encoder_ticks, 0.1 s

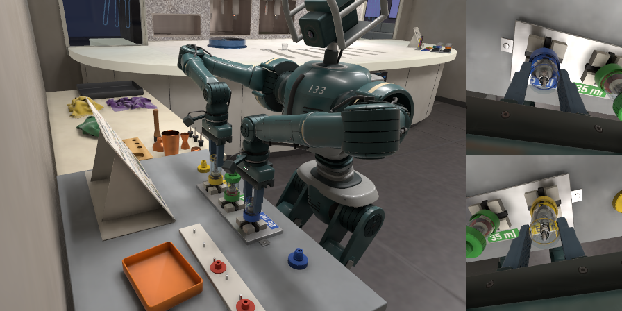R joints 107 38 -104 127 -81 79 -95, 333 -113 115, 0 0 -100, 2 -100 0, 36. L joints 107 35 -111 127 -85 73 89, 333 106 81, 0 0 -100, 1 -100 0, 36. Torso joints 390. Base. Camera 741 735 548, -44 -80 -41, -88 47 3
3267,2485,863,3496,1125,2952,969,36,3262,2450,788,3489,1080,2881,3056,36,390,0,0,2048

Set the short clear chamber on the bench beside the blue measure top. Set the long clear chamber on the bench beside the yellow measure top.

3313,2492,903,3485,1195,2991,951,9,3296,2459,822,3489,1134,2912,3042,8,390,0,0,2048
